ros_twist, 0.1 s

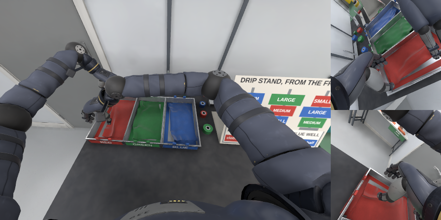R 442 231 97, 3 14 -99, 20 97 15, 60, tips 15 9 124, 21 84 125, 4 84 125, -13 84 122, -28 86 109. L 609 203 97, 3 14 -99, 20 97 14, 60, tips 15 -9 124, 21 -84 125, 4 -84 125, -13 -84 122, -27 -86 109. Base. Head -8 50. Camera 126 -10 505, 64 -9 -77, -14 -99 0

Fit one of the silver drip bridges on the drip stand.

right_twist: {linear: {x: 0.002, y: 0.005, z: 0.030}, angular: {x: 0.00, y: 0.00, z: 0.00}}
right_gripper: {position: 0.060}
right_thumb: {thumb_x: 0.000, thumb_y: 0.000, thumb_z: 0.000}
right_index: {index_x: 0.000, index_y: 0.000, index_z: 0.000}
right_middle: {middle_x: 0.000, middle_y: 0.000, middle_z: 0.000}
right_ring: {ring_x: 0.000, ring_y: 0.000, ring_z: 0.000}
right_little: {little_x: 0.000, little_y: 0.000, little_z: 0.000}
left_twist: {linear: {x: -0.001, y: 0.002, z: 0.029}, angular: {x: 0.00, y: 0.00, z: 0.00}}
left_gripper: {position: 0.060}
left_thumb: {thumb_x: 0.000, thumb_y: 0.000, thumb_z: 0.000}
left_index: {index_x: 0.000, index_y: 0.000, index_z: 0.000}
left_middle: {middle_x: 0.000, middle_y: 0.000, middle_z: 0.000}
left_ring: {ring_x: 0.000, ring_y: 0.000, ring_z: 0.000}
left_little: {little_x: 0.000, little_y: 0.000, little_z: 0.000}
cmd_vel: {linear: {x: 0.000, y: 0.000}, angular: {z: 0.00}}
head: {pan: 0.00, tilt: 0.00}
